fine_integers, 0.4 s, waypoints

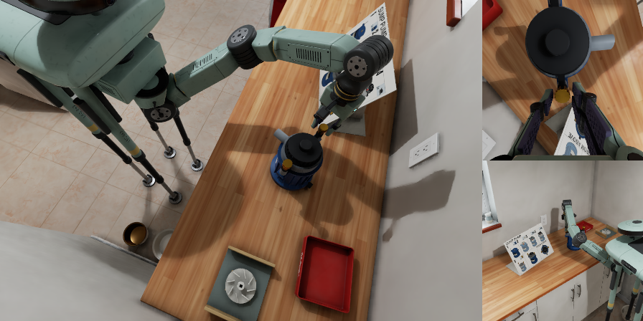R 776 123 219, 0 0 -100, -93 37 0, 33. Base. Camera 723 -331 798, -18 37 -91, 88 47 2
77556,12339,21859,-17561,26028,-16,3337,0,0,0

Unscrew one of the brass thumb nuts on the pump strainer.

77558,12329,21858,-4103,31066,40,2142,-5,2,-1
